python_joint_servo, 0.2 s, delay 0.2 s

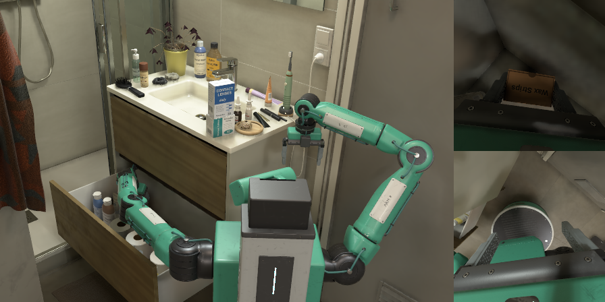R joints 159 32 -110 101 -31 101 -116, 367 -128 586, 0 0 -100, 0 -100 0, 110. L joints 82 38 -100 26 120 -50 -38, 855 548 87, 52 -15 -84, -29 -96 -1, 69. Torso joints 112. Camera -1128 129 1424, 88 0 -48, 2 -100 3
right.servo_j([2.781, 0.566, -1.912, 1.767, -0.537, 1.766, -2.018])
right.gripper.move(0.110)
left.servo_j([1.439, 0.660, -1.747, 0.448, 2.101, -0.876, -0.670])
left.gripper.move(0.069)
torso.move(0.112)

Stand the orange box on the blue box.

left.servo_j([1.461, 0.694, -1.762, 0.523, 2.076, -0.859, -0.624])
left.gripper.move(0.066)
